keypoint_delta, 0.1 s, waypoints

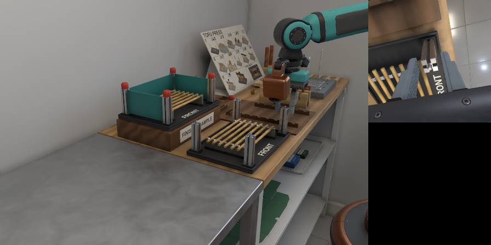R 302 344 991, 0 100 0, 82 0 -57, 32. Base. Camera 439, 0 36 93, 100 1 0

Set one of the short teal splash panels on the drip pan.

R495460509 B500500500
